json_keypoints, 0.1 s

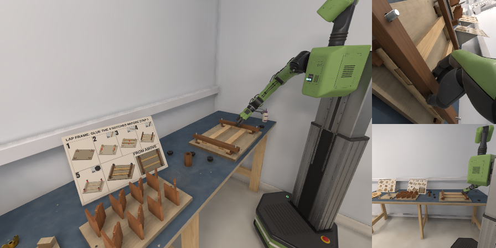R 338 -368 59, 38 -37 -85, 73 69 2, 27, tips 14 26 124, 24 68 125, 6 68 125, -10 43 56. Base. Camera 885 805 567, -10 -92 -37, -99 12 -3
{"arm": {"points": [293.0, -322.9, 160.6, 321.4, -383.7, 58.5, 355.2, -351.7, 59.4], "thumb": [13.9, 26.2, 123.8], "index": [23.6, 67.6, 124.9], "middle": [5.9, 67.9, 125.1], "ring": [-10.0, 42.7, 55.9]}, "base": [0.0, 0.0, 0.000]}

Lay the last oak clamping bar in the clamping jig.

{"arm": {"points": [293.7, -322.8, 161.6, 322.5, -382.9, 59.5, 353.9, -353.1, 60.0], "thumb": [13.9, 25.2, 123.8], "index": [23.6, 68.6, 124.9], "middle": [5.8, 68.9, 125.1], "ring": [-9.9, 42.3, 56.4]}}
